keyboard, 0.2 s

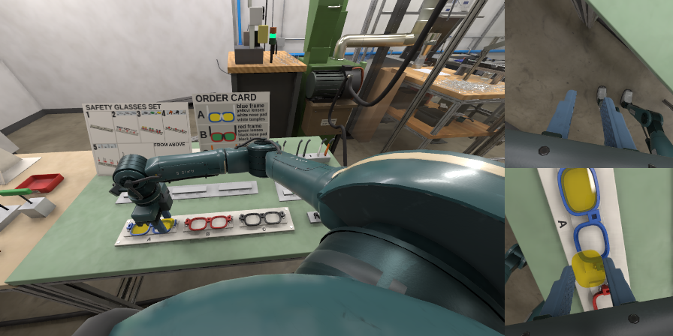R -266 464 269, -1 100 -1, -9 1 100, 37. L -525 394 43, 0 100 1, 82 0 57, 32. Base. Head -40 42. Camera 525, 0 67 74, 100 0 0

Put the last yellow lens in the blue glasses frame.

R> a10 f4 s2 x6
